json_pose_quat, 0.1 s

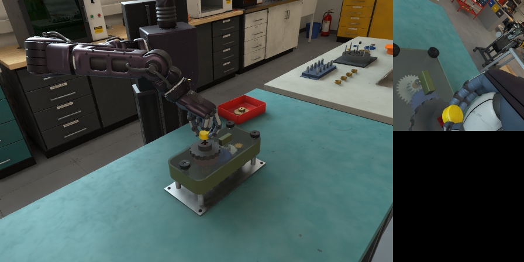R 470 -54 159, 0 0 -100, 55 83 0, 19, tips 12 23 104, 20 54 105, 6 55 105, -9 35 47, -18 35 43. Camera 1030 -274 518, -81 29 -51, 37 93 -6
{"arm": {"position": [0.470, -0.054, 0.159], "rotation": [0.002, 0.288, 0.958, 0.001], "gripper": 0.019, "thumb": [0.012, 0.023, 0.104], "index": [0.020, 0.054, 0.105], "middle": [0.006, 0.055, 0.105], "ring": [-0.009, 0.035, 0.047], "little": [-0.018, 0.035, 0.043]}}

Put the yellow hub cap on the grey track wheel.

{"arm": {"position": [0.469, -0.054, 0.153], "gripper": 0.004, "thumb": [0.014, 0.033, 0.102], "index": [0.019, 0.048, 0.104], "middle": [0.005, 0.049, 0.103], "ring": [-0.009, 0.034, 0.048]}}
